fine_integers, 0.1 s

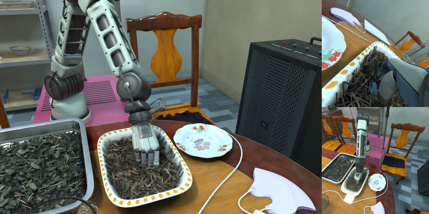R 882 172 6, 4 1 -100, 100 0 4, 6, tips 15 26 90, 15 53 92, 6 37 62, -8 34 56, -18 33 50. Camera 1377 40 451, -84 27 -46, 31 95 0
88227,17246,620,22104,22043,543,600,1457,2608,9015,1469,5274,9195,557,3661,6223,-821,3400,5578,-1834,3305,4953

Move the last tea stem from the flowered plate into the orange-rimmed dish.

88156,17583,1869,22105,22042,546,629,1454,2591,9016,1435,5320,9205,556,3664,6236,-823,3328,5591,-1808,3310,4897
